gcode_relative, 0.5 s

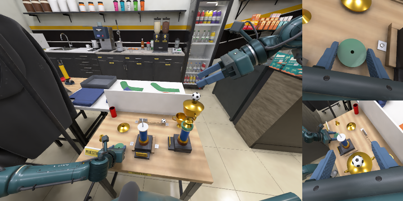R 416 -246 417, 42 64 -64, 84 -54 0, 74. L 453 111 17, 74 -15 -66, -19 -98 0, 56. Base. Camera 116 -15 559, 81 -14 -57, -17 -99 0

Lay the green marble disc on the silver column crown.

T2 G91 G1 X-5.4 Y-19.5 Z67.3 A0.0 B-0.2 C-8.6 S45.5
